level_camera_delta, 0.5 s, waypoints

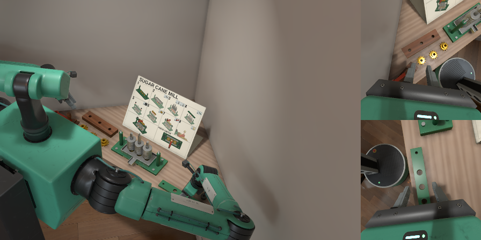R 137 1396 951, -34 91 22, 54 0 84, 60. L -412 1271 1341, 41 91 9, 21 0 -98, 29. Base. Camera 1443, 6 71 71, 100 -8 0

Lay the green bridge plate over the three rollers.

R502531500500500500500 L502501500 B500500500
